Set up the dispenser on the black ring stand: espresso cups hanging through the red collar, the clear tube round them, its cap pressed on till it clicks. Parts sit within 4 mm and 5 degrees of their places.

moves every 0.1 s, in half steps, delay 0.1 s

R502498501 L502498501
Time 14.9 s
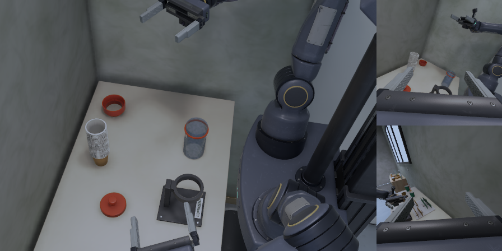C551 R496668462434507425425507566110e610645500 L501714363484507598594472517110e566657323

B498505500
B493517500
B487531500
B482542500
B481545500
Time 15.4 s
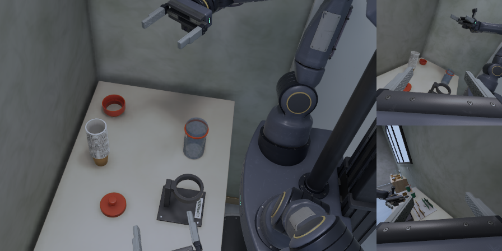C551 R499668451434507425425507566110e614645488 L505714351484507598594472517110e569657312

B482542499
B488529499
B494513500
R500502513
L500498508
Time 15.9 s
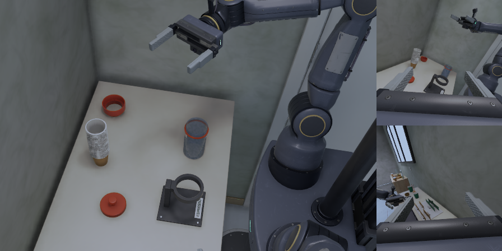C551 R503668437434507425426507566110e617645475 L508714338484507598594472517110e573657298

hold
hold
hold
hold
hold
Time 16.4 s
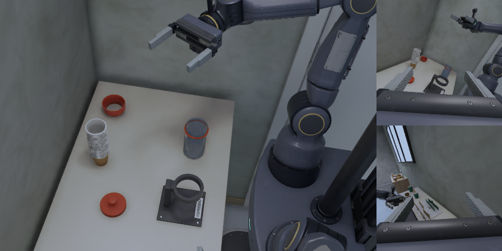C551 R503668437434507425425507566110e617645475 L508714338484507598594472517110e573657298

R497514511500502500500
R490534522501504498500
R481558535505508494500
R474574545506510492500
R468588555505514490500
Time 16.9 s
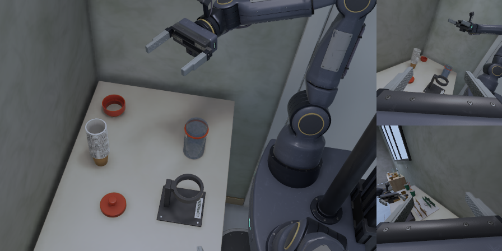C551 R498679444431511429429508570110e612644476 L508714338484507598594472517110e573657298

R467592558507516488500
R466596560509520487500
R466598562510522485500
R468596562510522485500
R468596562510522485500
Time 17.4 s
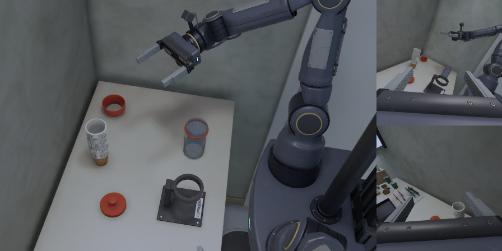C551 R489704459422525443443510582110e598645479 L508714338484507598594472517110e573657298

R468596562510524485500
R466598562511526482500
R468596562511524482500
R468596562511524482500
R470596561512524484500
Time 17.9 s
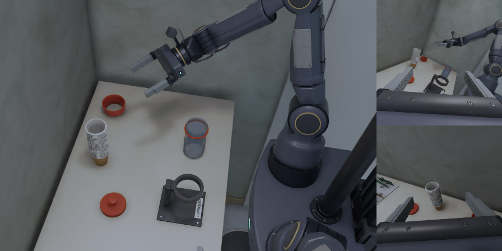C551 R480730475417542463464509593110e582650483 L508714338484507598594472517110e573657298

R470598561510524485500
R469596563510524485500
R471594563510522485500
R470594561508520485500
R470594559509518487500
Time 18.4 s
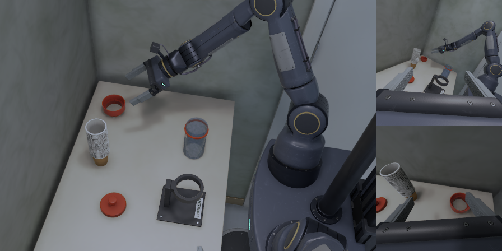C551 R471756492419557484484504599110e564660487 L508714338484507598594472517110e573657298

R473586556507516489500
R475578551506514492500
R482558539505510494500
R488540524
R496518514502502499500
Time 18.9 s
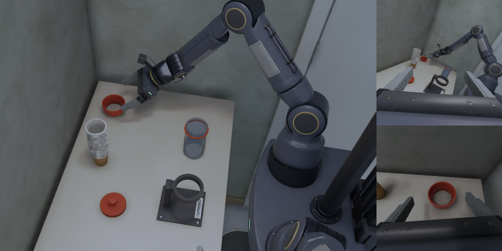C551 R465774503422563495494500600110e551672489 L508714338484507598594472517110e573657298

hold
hold
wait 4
R502496499
hold
hold
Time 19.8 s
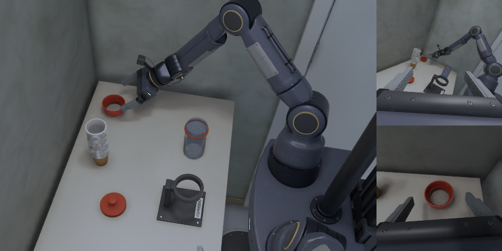C551 R465775504422563496494500600110e550673489 L508714338484507598594472517110e573657298

hold
R492510500
R479524500
R468536497
R463538496
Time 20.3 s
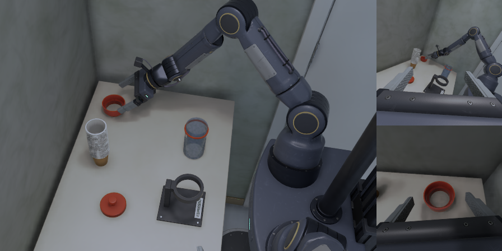C551 R460779503422563496494500600110e547677490 L508714338484507598594472517110e573657298

R468534497
R479524498500500500465
R487514500
R494506500
hold
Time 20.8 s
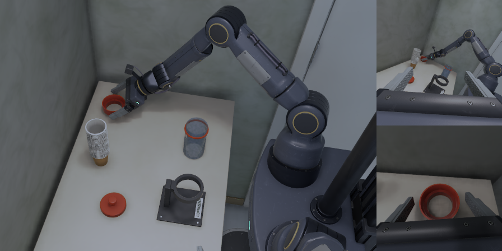C551 R455786503422563495494500600094e542684489 L508714338484507598594472517110e573657298

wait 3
R502498499500500500494
hold
hold
R507482494500498500500
R513464486500494500500
R525452465498490501500e524456489
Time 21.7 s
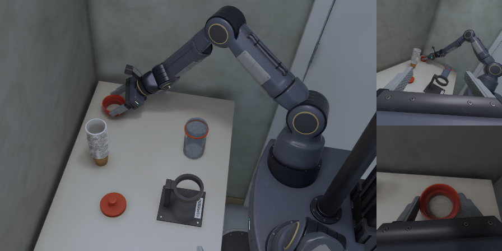C551 R455784502423563495493500600079e544681489 L508714338484507598594472517110e573657298

R538446445498486501500
R549446427500480500500
R555448417500476500500
R559452410500474500500
R561456409500472500500
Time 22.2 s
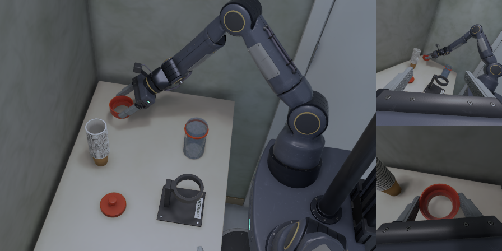C551 R466770485424563482478500597079e554667485 L508714338484507598594472517110e573657298

R562458407500468500500
R563462408500466500500
R562464407498466501500
R564466406498466501500
R566468405500466500500
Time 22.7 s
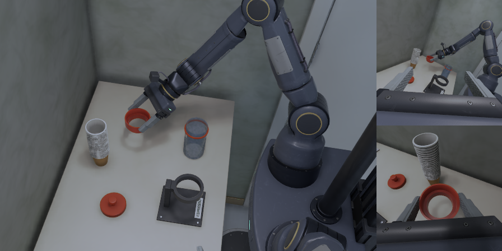C551 R482760461432563462451500587079e565657482 L508714338484507598594472517110e573657298

R564468406500466500500
R566470405500466500500
R566474407500468500500
R566478407500470500500
R565482408500472500500
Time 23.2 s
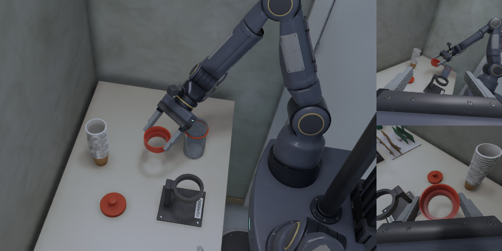C551 R499753437446563444428499569079e574650478 L508714338484507598594472517110e573657298

R565486408498472501500
R566490407498474501500
R560494415499480498500
R556498423499484498500
R543502441500488500500
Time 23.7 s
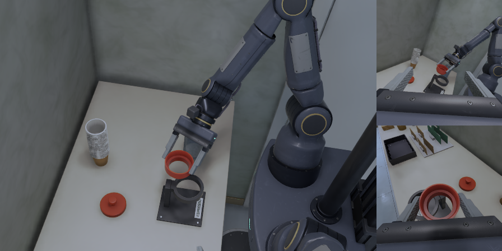C551 R515750413460563434415500552079e576648474 L508714338484507598594472517110e573657298

R528502462500492500500
R516502483
R507500496
hold
hold
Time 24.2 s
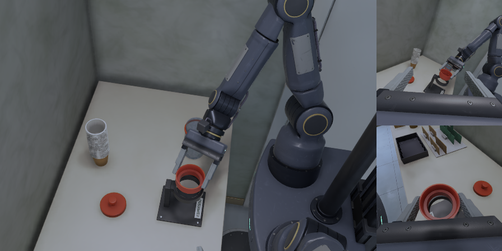C551 R520751406463563432412500548079e575648473 L508714338484507598594472517110e573657298

hold
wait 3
R501510504
R499522504501500502500
R499526504
R501522502
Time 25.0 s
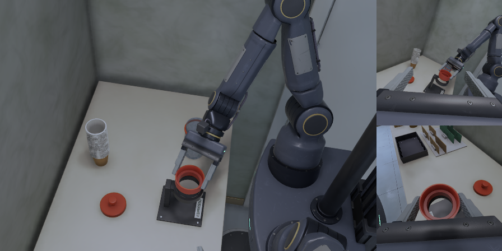C551 R520754406463563432412500548079e571650472 L508714338484507598594472517110e573657298

R502518501
R502518501
R502518501
R502518501500500500531
R502510501
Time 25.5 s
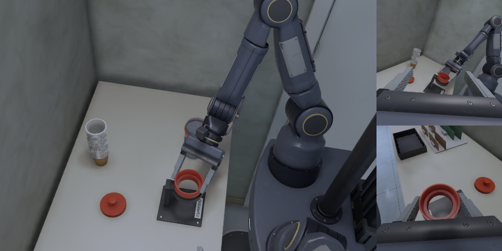C551 R520760407462563432412499548079e565652471 L508714338484507598594472517110e573657298

hold
hold
hold
hold
hold
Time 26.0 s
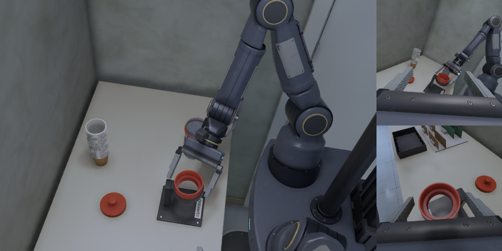C551 R520761407463563432412500548110e564653471 L508714338484507598594472517110e573657298

hold
R504482505
R502464514500504500500
R490446528498508501500
R471440542500510500500
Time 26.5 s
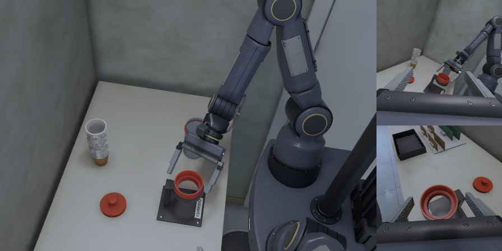C551 R519754409461563433414500550110e572649474 L508714338484507598594472517110e573657298

R446444556500512500500
R429456563500516500500
R418466568500518500500
R415474567500520500500
R412482563500520500500
